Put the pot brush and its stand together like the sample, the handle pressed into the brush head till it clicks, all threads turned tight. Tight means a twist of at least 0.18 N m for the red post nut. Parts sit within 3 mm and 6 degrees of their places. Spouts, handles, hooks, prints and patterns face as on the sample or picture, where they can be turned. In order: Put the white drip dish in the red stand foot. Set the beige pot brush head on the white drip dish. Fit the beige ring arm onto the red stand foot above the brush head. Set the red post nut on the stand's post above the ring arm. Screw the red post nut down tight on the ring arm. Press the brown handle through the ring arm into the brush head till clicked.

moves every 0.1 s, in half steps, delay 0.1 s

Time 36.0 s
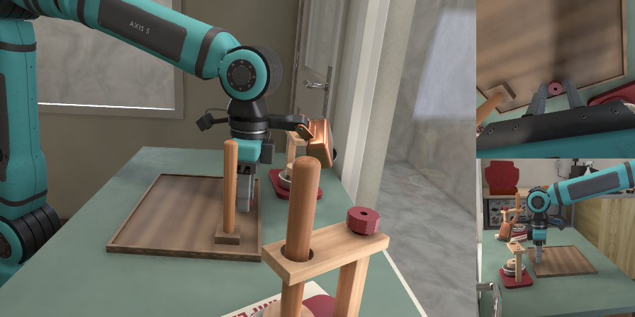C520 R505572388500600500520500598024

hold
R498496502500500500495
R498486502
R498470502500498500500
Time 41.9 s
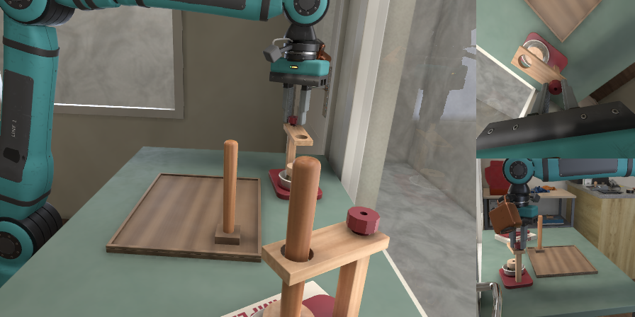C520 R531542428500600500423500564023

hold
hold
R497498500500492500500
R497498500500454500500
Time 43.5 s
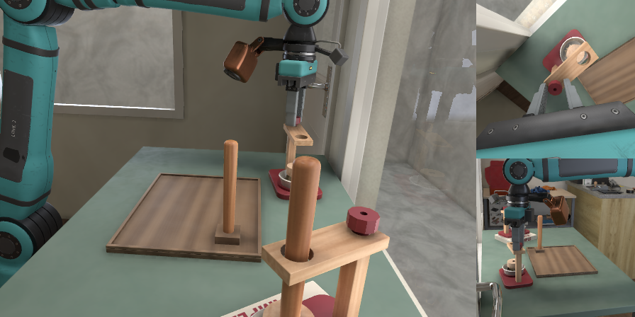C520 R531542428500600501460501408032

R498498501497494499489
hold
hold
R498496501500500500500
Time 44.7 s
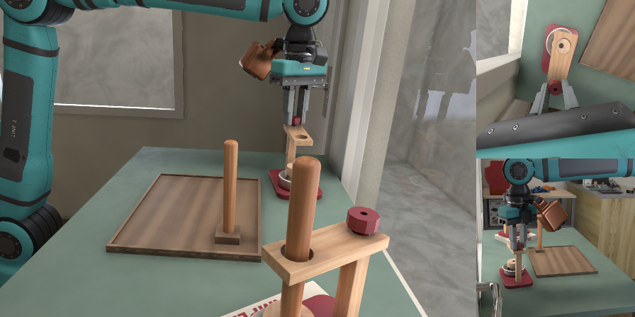C520 R531542428500600500408500462025

R498496499500650500500
R498496500500650498500
R498496500500644498500
R497496499500606500500
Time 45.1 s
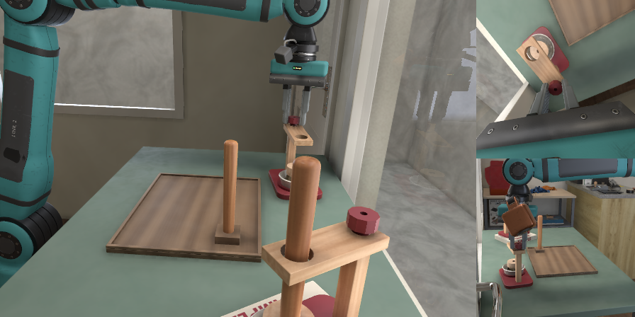C520 R531543428500600500409500542025

R497496499500560500510
R497496500500522500507
hold
hold
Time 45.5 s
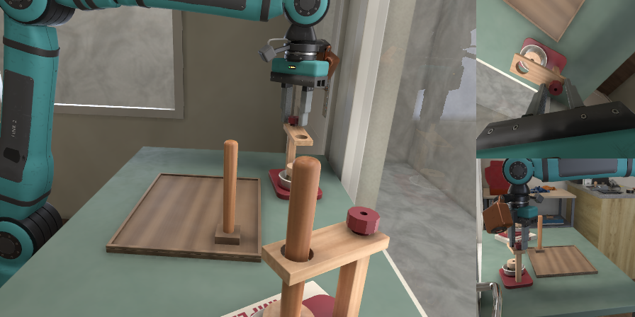C520 R531542428500600500430500571035

R499498501500492500500
R497498500500454500500
R497498500501410499500
R497498500501374499500
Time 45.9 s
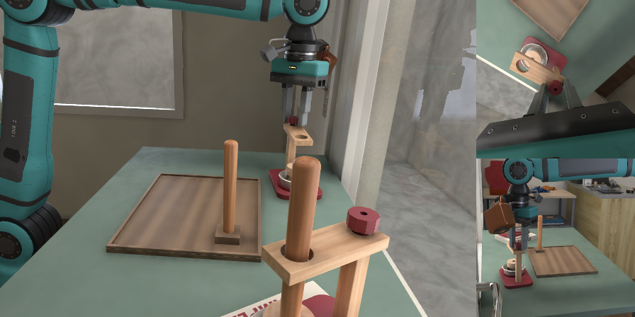C520 R531542428500600500423500563032

R498498501500356500500
R498498501500350500500
R500498500500350500500
R498498500500350500500
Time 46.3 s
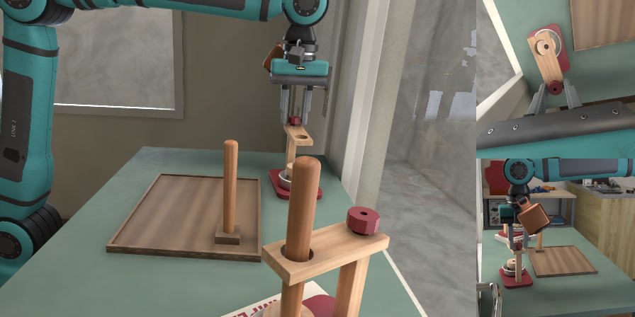C520 R531542428500600500400500492032

R498498500500350500500
R497498501500350500500
R497498501500356500500
R499498499500394500500
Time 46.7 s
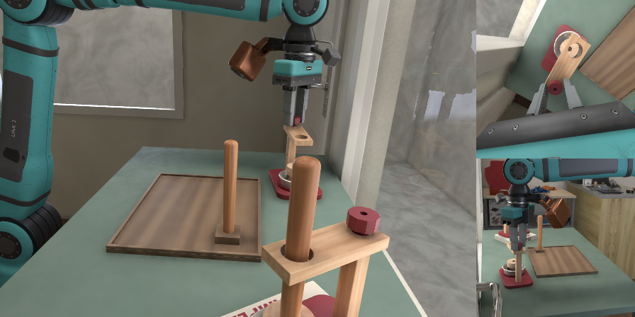C520 R531542428500600501438501421032

hold
R498496501
R498496501498494501489
hold
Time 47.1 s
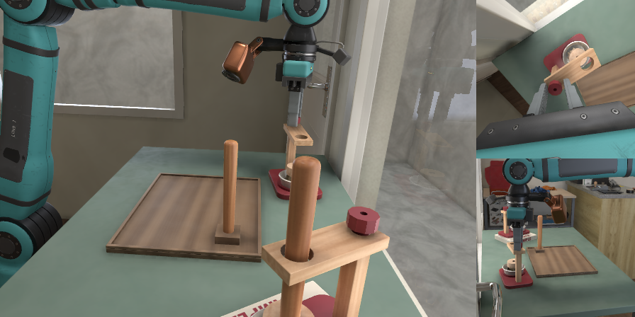C520 R531542428500600501470501405032

R498498501
hold
hold
hold
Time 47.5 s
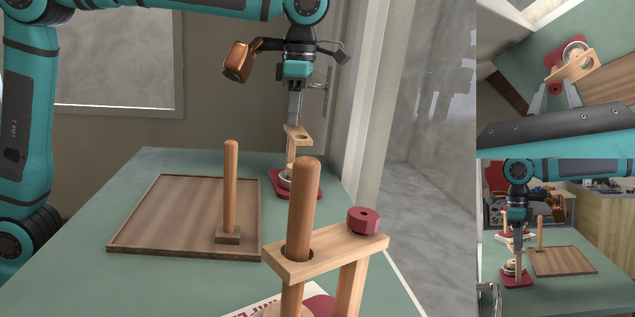C520 R531542428500600500471500404032

hold
hold
R498498501499508498500
R498498501499546498496
R498498501500592500500
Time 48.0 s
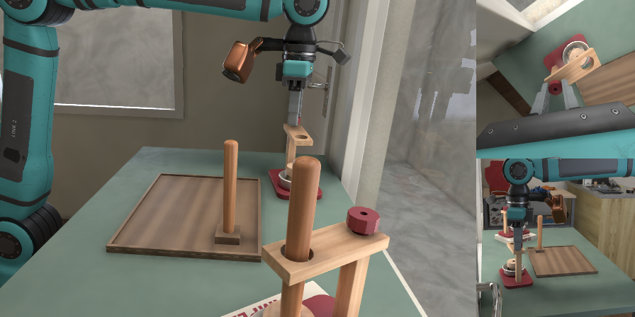C520 R531542428500600500469500405024

R498498501500628500500
R498498501502644499500
R497498500502648499500
R498496499501650498500
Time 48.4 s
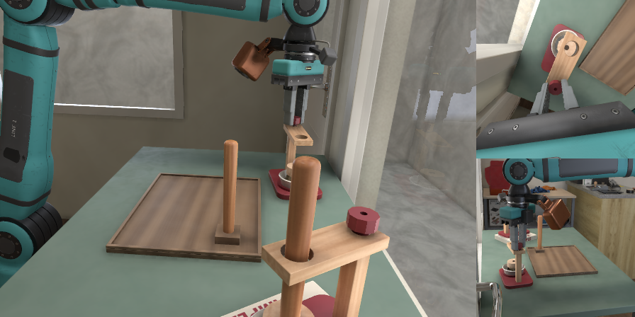C520 R531542428500600500417500444024

R498496499500650500500
R498496499500650500500
R498496500500650498500
R498496498500644498500
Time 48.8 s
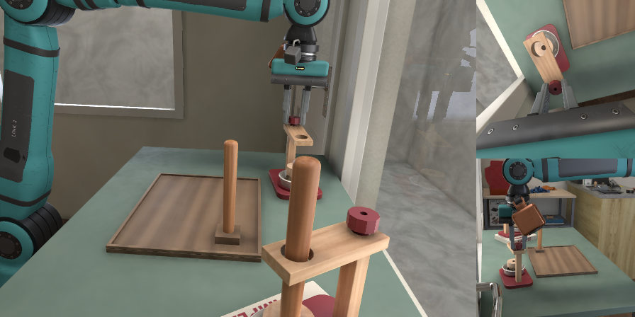C520 R531542428499600500403500522024

R497496499499606498500
R497496499500560500510
R497496500500522500509
hold
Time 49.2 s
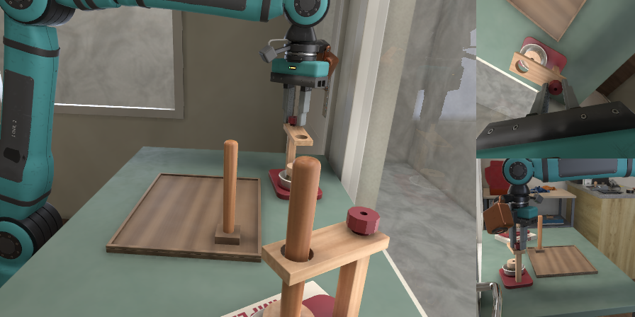C520 R531542428500600500429500571033

hold
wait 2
R497498500499454499500
R497498500499408499500
R497498500500368500500
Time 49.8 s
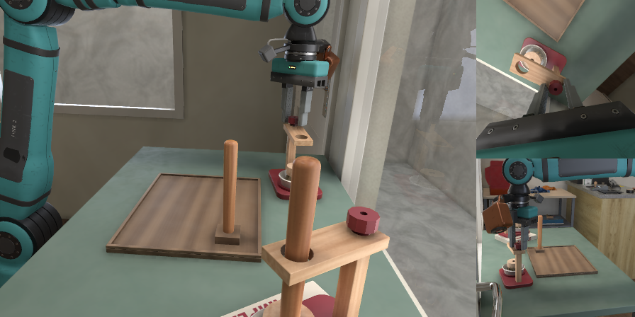C520 R531542428500600500428500569033

R498498501500354500500
R498498501500352500500
R498498500500350500500
R498496500500350500500
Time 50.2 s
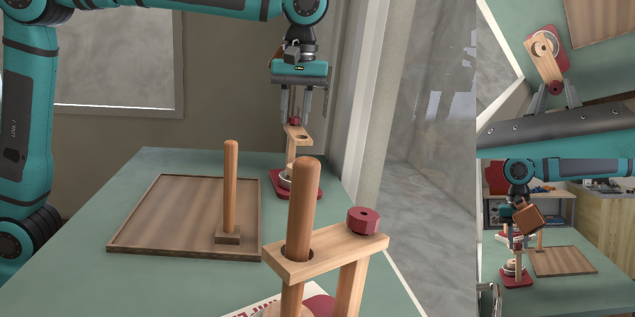C520 R531542428500600500400500502033

R498498500500350502500
R498498499499350502500
R498498499500356500500
R499498501500394500500
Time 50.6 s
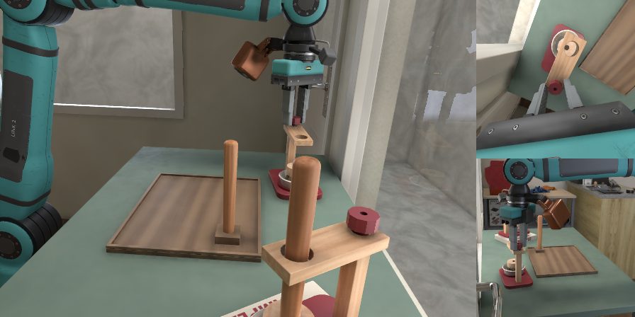C520 R531542428500600500430500428033

hold
R498498501
R498498501500494500489
hold
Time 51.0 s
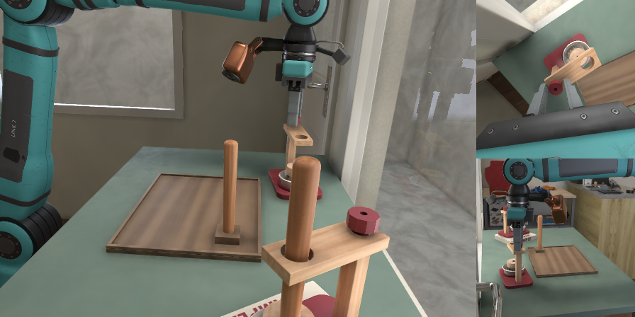C520 R531542428500600500470500405033

R498496501500500500500
R498496501500502500494
R498496501500508500500
R498496501500546500500
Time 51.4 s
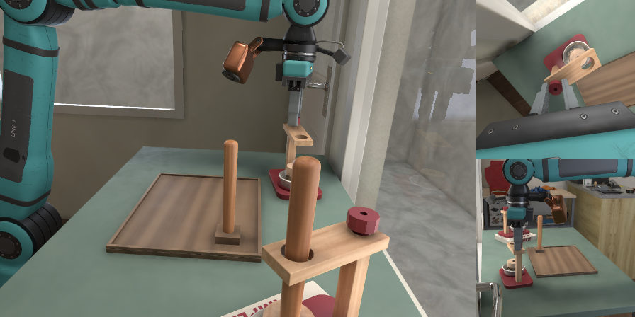C520 R531542428500600500470500405025

R498496501500590500500
R498496501500628500500
R497496499500644500500
R497496500500648500500
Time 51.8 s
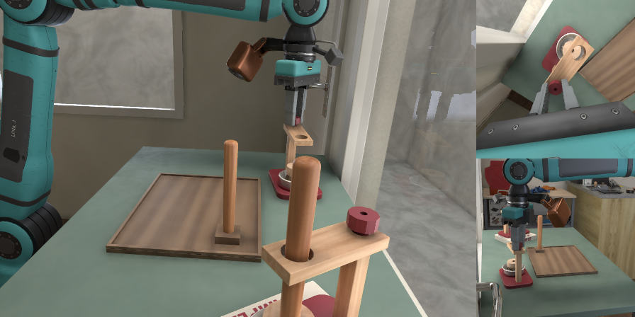C520 R531542428500600500430500428025

R497496500500650500500
R498496499500650500500
R498496499500650500500
R498496500500650500500
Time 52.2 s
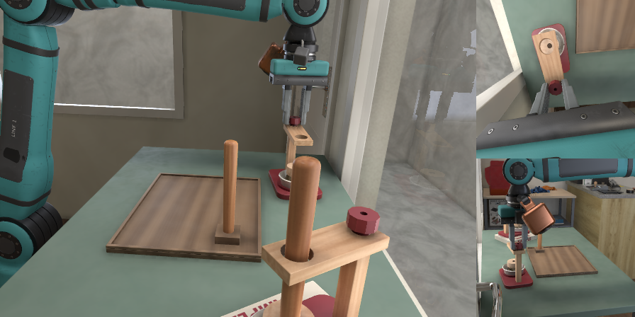C520 R531542428500600500400500502025

R498496500500644500500
R497496499500606500500
R497496499500560500510
R497496500500522500507
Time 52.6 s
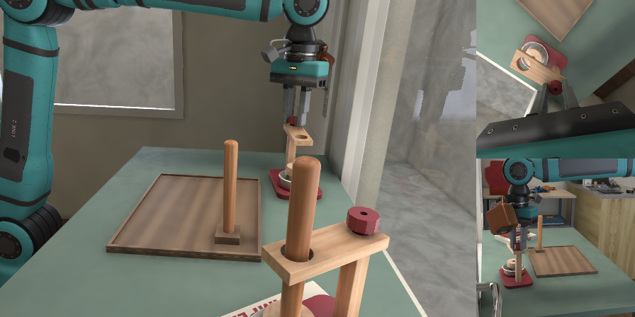C520 R531543428500600500426500568027

R497498500500498500500
R499498501500454500500
R499498501500410500500
R499498501500372500500
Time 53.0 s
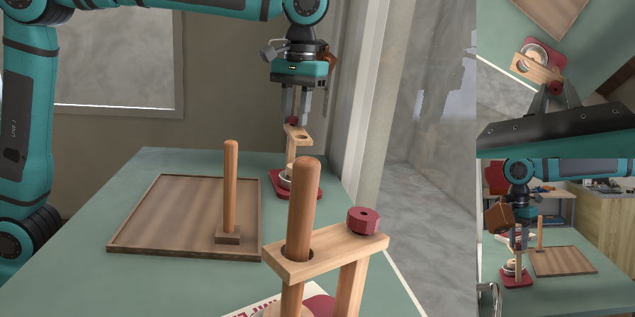C520 R531542428500600500423500563032

R497498500500356500500
R497498499500350500500
R498498500500350500500
R498498500500350500500
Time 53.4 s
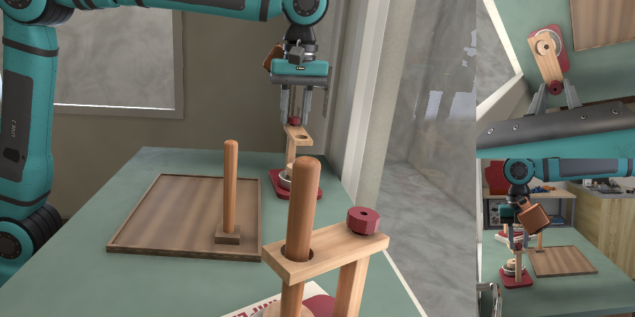C520 R531542428500600500400500492032

R498498500500350500500
R498498499500350500500
R497496501500356500500
R499496501499394501500
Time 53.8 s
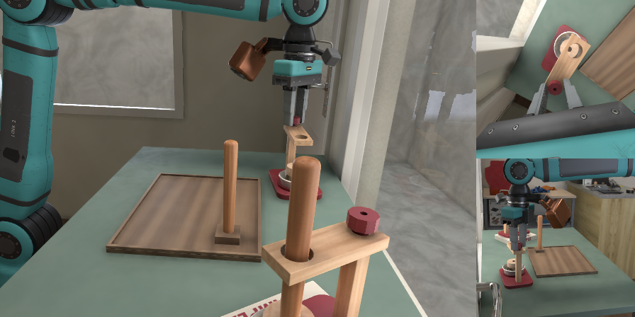C520 R531542428500600501438501421032

hold
hold
R498498501500494500489
hold
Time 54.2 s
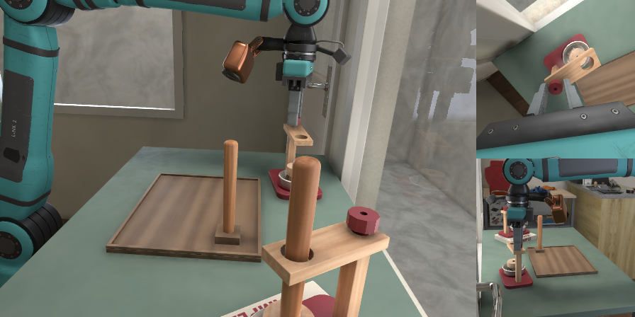C520 R531542428500600500470500405032

hold
hold
R498498501500508500500
R498498501500546500496
R498498501500592500500
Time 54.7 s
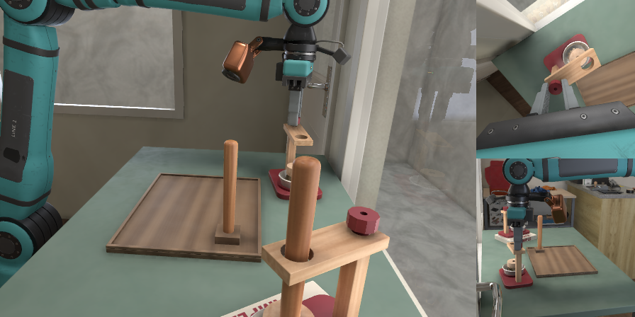C520 R531542428500600500470500405024

R498498501500628500500
R497498499500644500500
R497498500500648500500
R497498500500650500500
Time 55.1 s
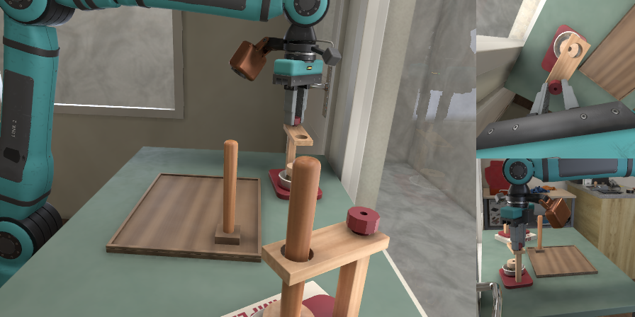C520 R531542428500600500423500436024

R498498499501650498500
R498498499501650498500
R498498500500650498500
R498498500500644500500
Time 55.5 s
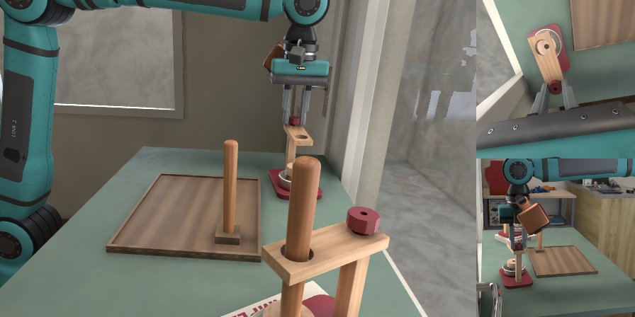C520 R531542428500600500401500512024

R498498501500606500500
R497498499500560500510
R497498500500522500509
hold
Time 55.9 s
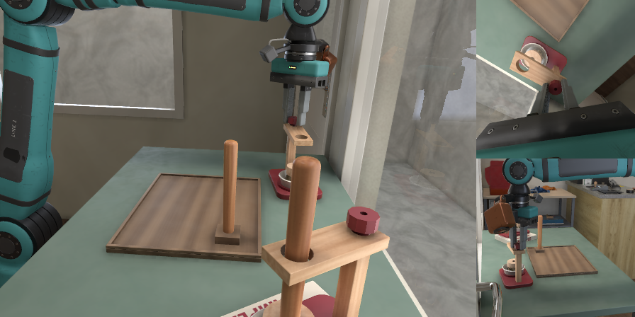C520 R531542428500600500428500570032

hold
R497498500500492500500
R499498501500454500500
R499498501500410500500
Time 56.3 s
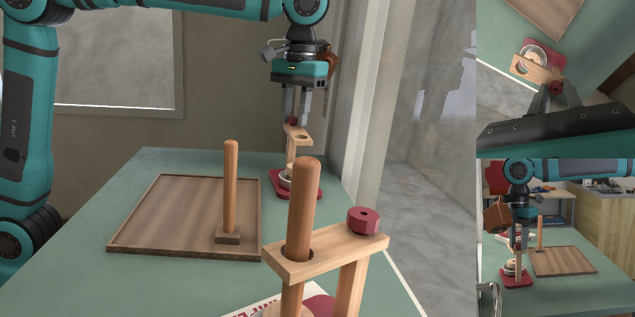C520 R531542428500600500429500571033

R499496501499372499500
R497496500500356500500
R497496499500352500500
R498498500500350500500
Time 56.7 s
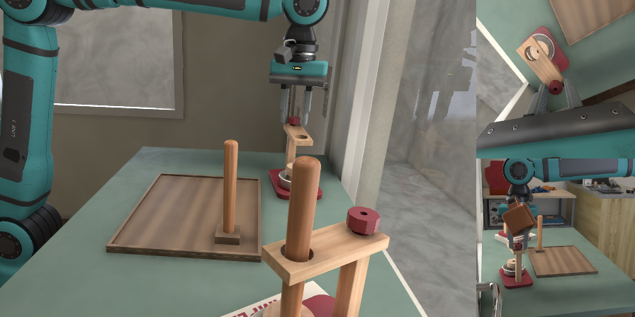C520 R531542428500600500403500522033

R500498500500350500500
R498498500500350500500
R498498499500350500500
R497498501500356500500
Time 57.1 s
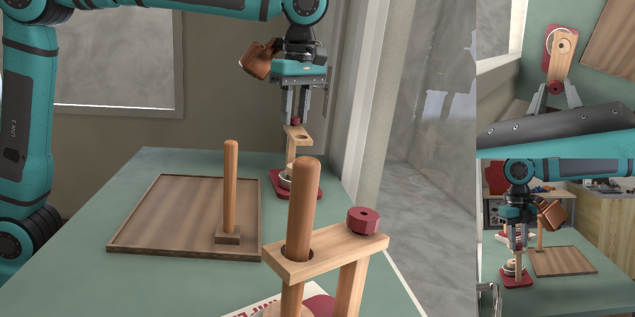C520 R531542428500600500417500444033

R499498501500394500500
hold
R498498501498478501500
R498498501498494501489
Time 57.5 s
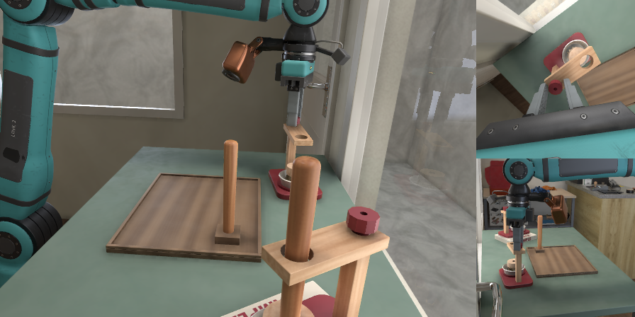C520 R531542428500600501468501405033

hold
hold
R498498501500500500494
R498498501500508500500
R498498501500546500500
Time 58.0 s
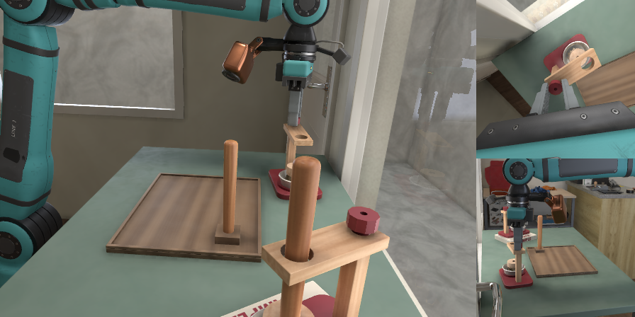C520 R531542428500600500471500404025

R498498501500592500500
R498498501500628500500
R497498499500644500500
R497498500500648500500
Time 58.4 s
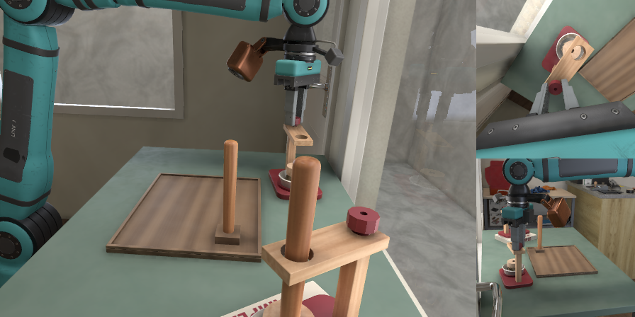C520 R531542428500600500430500428025

R497498500500650500500
R498496499500650500500
R498496499500650500500
R498496500500650500500
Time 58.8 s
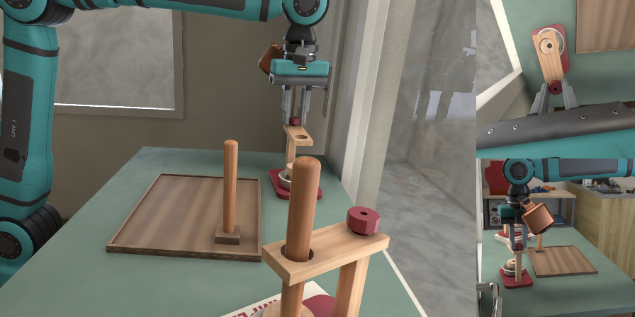C520 R531542428500600500400500502025

R498496500500644500500
R497496499500606500500
R497496499500560500510
R497496500500522500507
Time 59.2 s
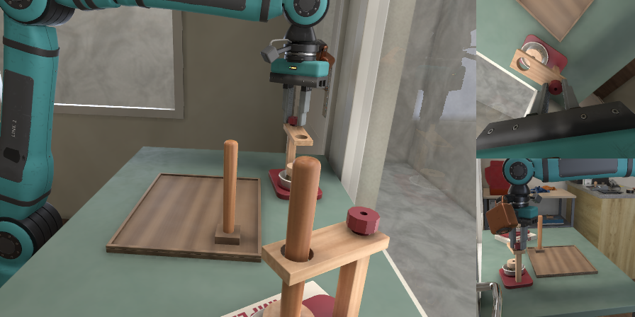C520 R531542428500600500426500568027

hold
hold
hold
hold
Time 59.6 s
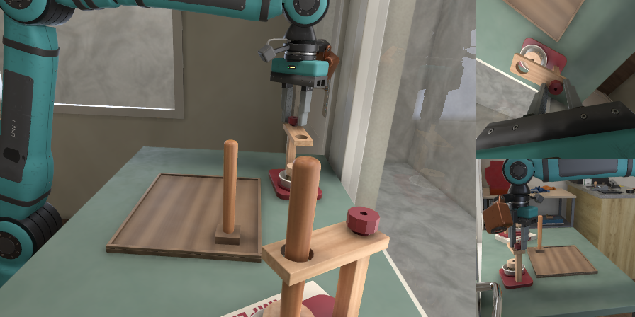C520 R531542428500600500430500571032

hold
R497498500500454500500
R497498500500408500500
R497498500500368500500
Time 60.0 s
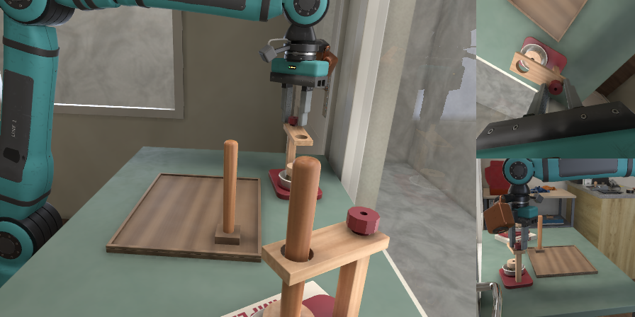C520 R531542428500600500423500564032

R498498501500354500500
R498498501500352500500
R498498500500350500500
R498498500500350500500
